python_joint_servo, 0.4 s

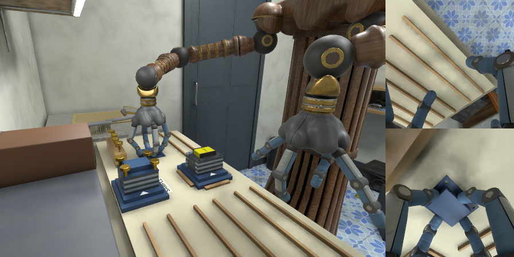R joints 31 80 -98 85 80 -81 -127, 743 -112 40, 0 0 -100, -100 -5 0, 63, tips 0 -41 179, 34 0 178, 0 42 179, -35 0 178. L joints 77 95 -105 123 86 -74 50, 531 409 115, 0 0 -100, -100 -6 0, 88, tips 0 54 179, 146 0 158, 0 -54 179, -146 0 157. Torso joints 366. Camera 951 688 391, -42 -85 -31, -90 44 2
right.servo_j([0.535, 1.391, -1.717, 1.492, 1.398, -1.408, -2.211])
right.gripper.move(0.063)
right.move_thumb(0.000, -0.041, 0.179)
right.move_index(0.034, 0.000, 0.178)
right.move_middle(0.000, 0.042, 0.179)
right.move_ring(-0.035, 0.000, 0.178)
left.servo_j([1.341, 1.660, -1.836, 2.150, 1.499, -1.295, 0.865])
left.gripper.move(0.088)
left.move_thumb(0.000, 0.054, 0.179)
left.move_index(0.146, 0.000, 0.158)
left.move_middle(0.000, -0.054, 0.179)
left.move_ring(-0.146, 0.000, 0.157)
torso.move(0.366)

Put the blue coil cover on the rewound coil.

right.servo_j([0.535, 1.393, -1.715, 1.492, 1.399, -1.411, -2.211])
right.gripper.move(0.048)
right.move_thumb(0.000, -0.027, 0.174)
right.move_index(0.020, 0.000, 0.171)
right.move_middle(0.000, 0.021, 0.171)
right.move_ring(-0.021, -0.001, 0.172)
left.move_thumb(0.000, 0.055, 0.179)
left.move_index(0.146, 0.000, 0.157)
left.move_ring(-0.146, 0.000, 0.158)
